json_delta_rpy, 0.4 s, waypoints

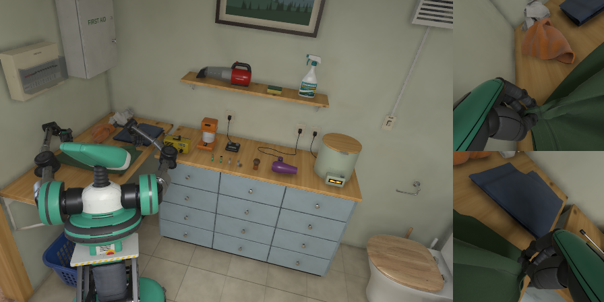R 709 -148 946, -5 3 -100, 94 -34 -6, 0, tips 19 55 119, 27 58 127, 4 50 123, -12 50 122, -27 52 109. L 812 269 921, 9 -3 -100, -95 31 -10, 0, tips 20 -46 122, 28 -58 126, 5 -52 123, -12 -50 122, -28 -52 109. Base. Camera -1075 -170 2011, 81 -28 -52, -26 -96 10

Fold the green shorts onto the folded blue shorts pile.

{"right": {"position": {"x": 4.7, "y": -2.0, "z": -5.8}, "rotation": {"roll": 0.3, "pitch": 1.0, "yaw": -1.0}, "thumb": {"thumb_x": 0.0, "thumb_y": 17.8, "thumb_z": -11.1}, "index": {"index_x": -7.6, "index_y": -21.5, "index_z": -9.3}, "middle": {"middle_x": 0.5, "middle_y": -4.2, "middle_z": -2.1}, "ring": {"ring_x": 0.0, "ring_y": -0.1, "ring_z": 0.0}, "little": {"little_x": 0.1, "little_y": 0.0, "little_z": 0.0}}, "left": {"position": {"x": 0.0, "y": -0.5, "z": -0.8}, "rotation": {"roll": 0.1, "pitch": -0.1, "yaw": -0.4}, "thumb": {"thumb_x": -0.2, "thumb_y": -25.9, "thumb_z": -15.1}, "index": {"index_x": -7.6, "index_y": 21.3, "index_z": -9.3}, "middle": {"middle_x": 0.2, "middle_y": 5.3, "middle_z": -2.8}, "ring": {"ring_x": 0.0, "ring_y": 0.1, "ring_z": 0.0}, "little": {"little_x": 0.0, "little_y": 0.1, "little_z": 0.0}}, "base": {"forward": 0.1, "left": -0.1, "turn_left": 0.0}}
